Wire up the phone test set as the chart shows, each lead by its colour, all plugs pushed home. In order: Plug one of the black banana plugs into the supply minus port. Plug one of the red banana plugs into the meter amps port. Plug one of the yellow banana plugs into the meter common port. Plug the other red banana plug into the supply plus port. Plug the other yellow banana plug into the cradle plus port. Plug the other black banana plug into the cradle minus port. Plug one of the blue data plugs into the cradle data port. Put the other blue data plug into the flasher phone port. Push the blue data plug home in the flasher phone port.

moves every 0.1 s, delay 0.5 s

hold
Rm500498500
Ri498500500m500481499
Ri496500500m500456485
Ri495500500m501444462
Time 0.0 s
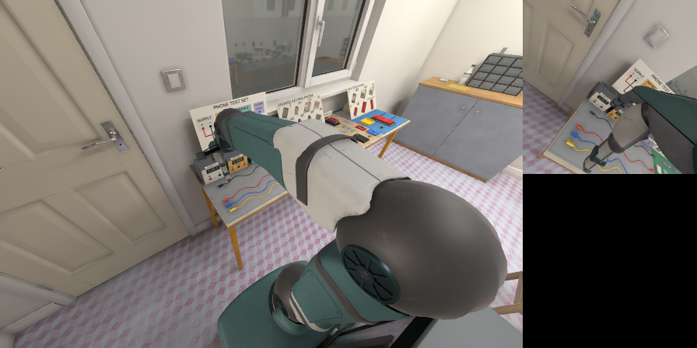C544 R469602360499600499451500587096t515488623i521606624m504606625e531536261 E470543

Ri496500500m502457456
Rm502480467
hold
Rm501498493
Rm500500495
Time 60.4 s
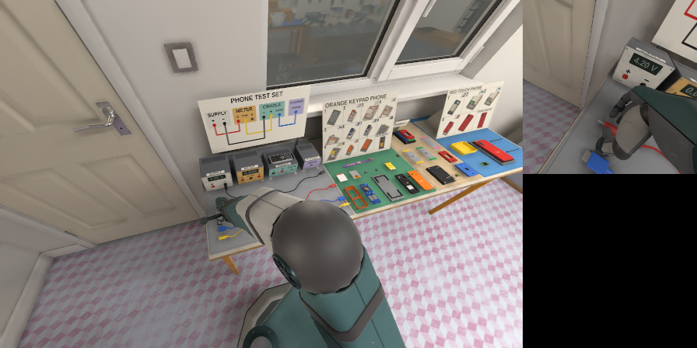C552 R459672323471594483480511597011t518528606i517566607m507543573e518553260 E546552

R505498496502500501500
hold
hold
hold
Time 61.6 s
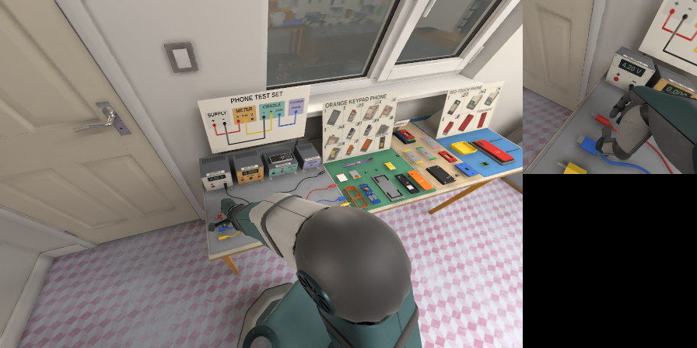C552 R464668320467594489481505598011t518528606i517566607m507543574e522548256 E546552

hold
hold
Ri500500501
hold
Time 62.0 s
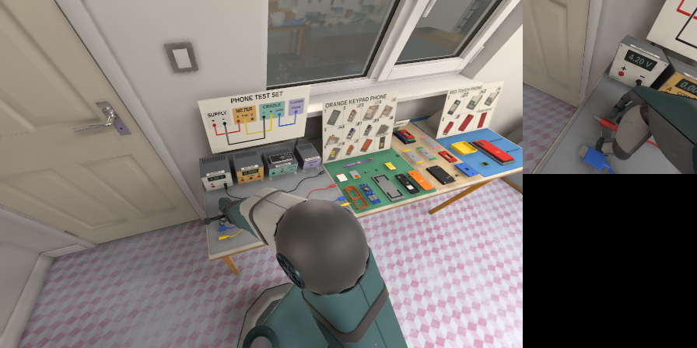C552 R461674323469594484483511598011t518528606i517566607m507543574e519553260 E546552

R500501499t500505500i500496501
R500501499502500501500i500495500
R500502499503500502500
R500502500504500503500i501495500
R500501499504500504500t500501500i501495500
R500501499504500504500t500501500
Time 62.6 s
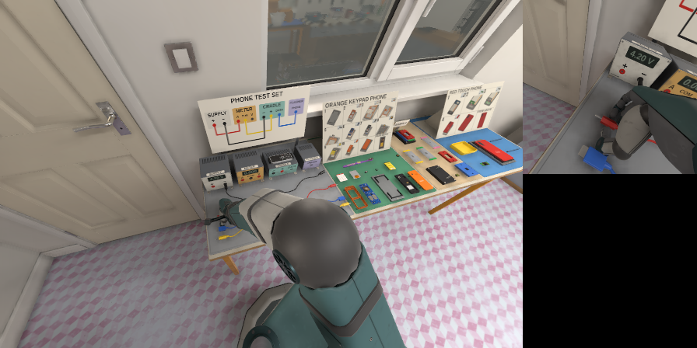C552 R461675323468594484483511598011t518528606i518566608m507543574e518554261 E546552

R500501499504500503500t500503500i500495500
R500500500502500502500t500501499i500499499
R500500500t501504497i501496497m500500498
Rt501507495i502493495m500500497
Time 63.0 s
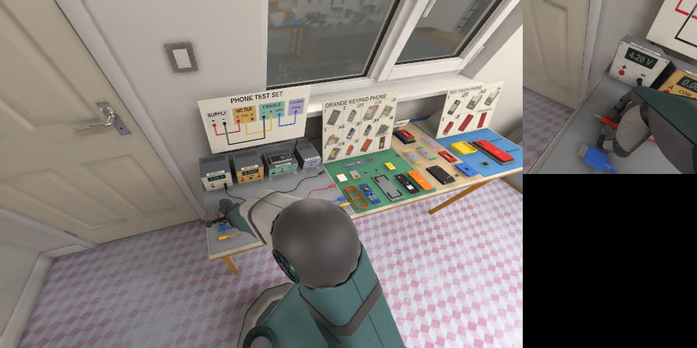C552 R461676323466593488483506598004t518533606i518561607m507543574e518554262 E546552

Rt501505497i501495497m500500497
Rt500501499i500498499m500500497
R500499500499500500500t500501500m500500497
R500494501496500497500m500500497
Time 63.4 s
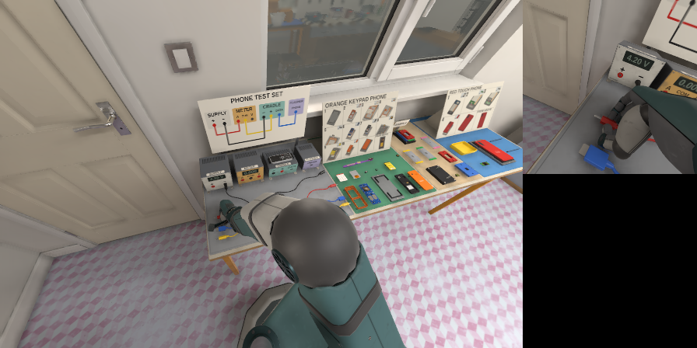C552 R460676323462592493483500599002t518533607i518557608m507543574e518554262 E546552

R501486502493500494500m500500497
R503477504496501497500t500503499i501495499m500500497
R505471505501503502500
R509472508499510506500m500500497
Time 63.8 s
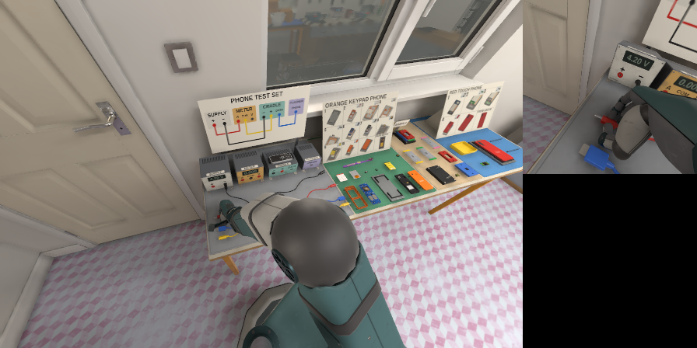C552 R461676323462592493483500599000t518535605i519557607m507543570e518554262 E546552

R513476512494517509500
R516486514489521509500
R517494513487523509500m500501499
R517499513486524508500
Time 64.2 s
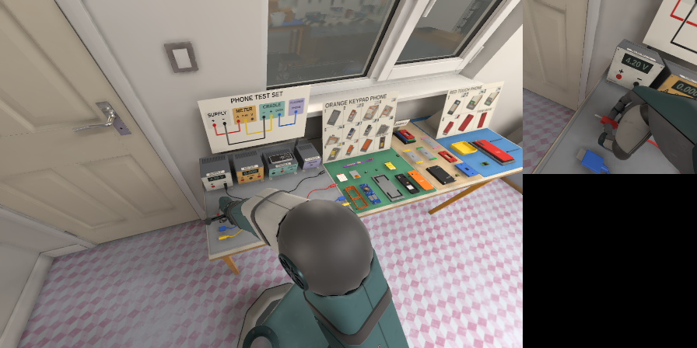C552 R461670324466593488484507598001t518534606i519557607m507544567e520551259 E546552

R518501513486525508500
R518502513486525508500i500495497
R517503512486525507500t500505498
R517503512487525507500i501493496
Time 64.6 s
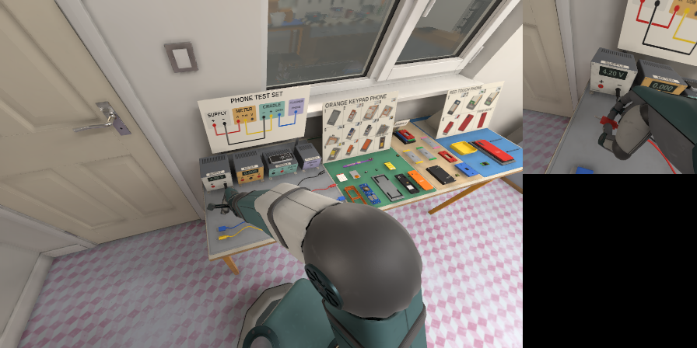C552 R466660329453588490505514599001t518534606i519557608m507544564e525547256 E546552

R517502512487526506500t500507497
R517502512487526506500t501508497i502492496m500501499
R516503513488526506500t501509496i502491495
R515505516490525505500
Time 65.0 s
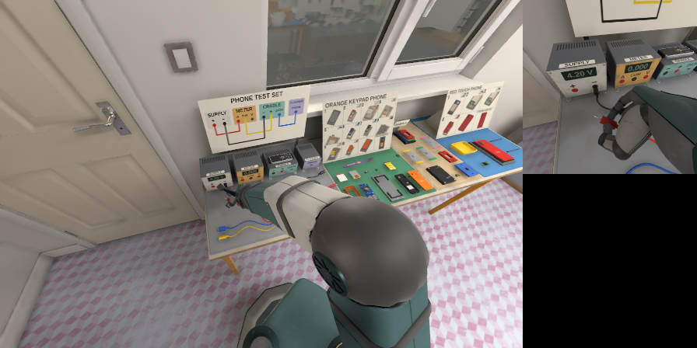C552 R472660334438578493537537585001t518534606i519557608m507544563e528547258 E546552

R513507518490523504500
R507510521492519503500
R503513523495514502500
R500512520498507501500
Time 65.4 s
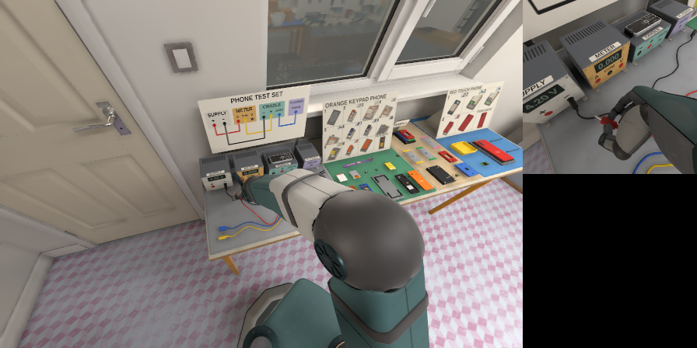C552 R479661339430571504560556556001t517534606i519556608m507545563e529548261 E546552

R498509515
R499504508500501500500t501507497i500493496
Rt501504498i500495497
Rt501503499i500496498
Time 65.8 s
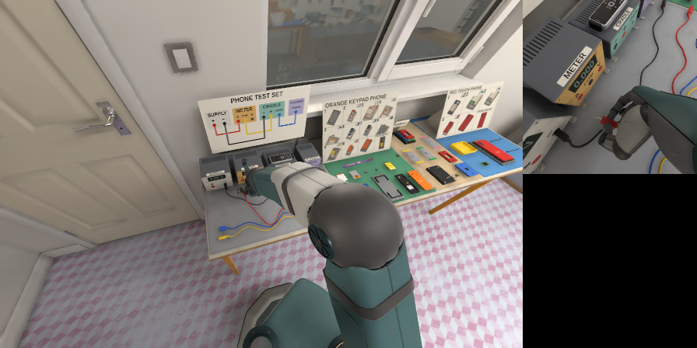C552 R484664347429568519570566525001t517535606i519556608m507545562e529552266 E546552

hold
R500500500
R500501501499500499500
R500502503498500499500
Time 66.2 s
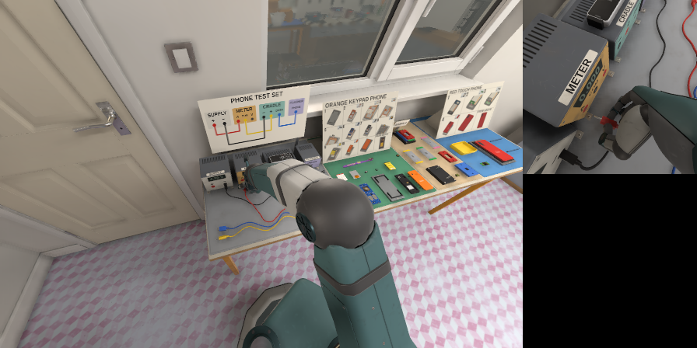C552 R483668354430568522571568518001t517535606i519556608m507545562e527558271 E546552

R499503505496501498500
R499503506496501498500
R498502508497501499500
R498502508
